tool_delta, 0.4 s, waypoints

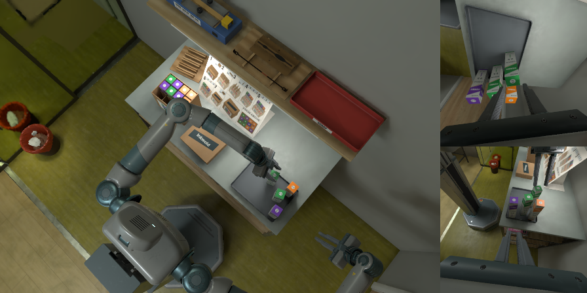R 351 1460 16, -44 82 37, 65 0 76, 16. L 184 1522 304, 46 86 -20, 40 0 92, 51. Base. Camera 1723, -5 96 28, 100 5 0

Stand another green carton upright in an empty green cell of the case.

R500500500 L513500522500500500500 B500500500
